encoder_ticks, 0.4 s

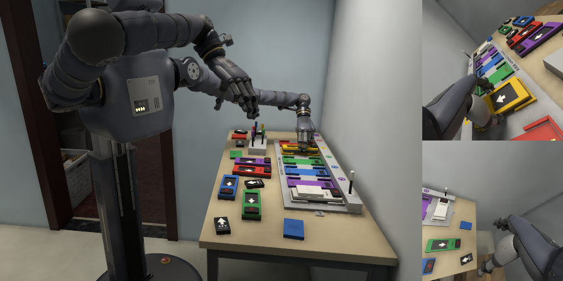R joints 114 15 -85 113 79 -96 97, 439 33 1159, 0 0 -100, 100 0 0, 96, tips 15 -12 123, 21 106 124, 4 106 125, -13 107 122, -28 104 102. L joints 10 67 3 47 108 -91 -101, 394 626 862, 8 -9 -99, -51 85 -12, 52, tips 15 -12 124, 23 -79 125, 6 -79 125, -10 -43 56, -22 -42 51. Torso joints 707. Base. Camera 861 -589 1346, -59 73 -34, 78 63 -1
3341,2220,1080,3333,2943,953,3148,96,15,-12,123,21,106,124,4,106,125,-13,107,122,-28,104,102,2164,2808,2078,2585,3274,1017,897,52,15,-12,124,23,-79,125,6,-79,125,-10,-43,56,-22,-42,51,707,0,0,2048

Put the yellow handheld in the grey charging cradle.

3342,2220,1080,3334,2943,953,3148,96,15,-12,123,21,106,124,4,106,125,-13,107,122,-28,104,102,2134,2817,2077,2634,3253,1053,925,37,17,-47,116,22,-60,122,6,-60,120,-10,-43,56,-22,-42,51,707,0,0,2048
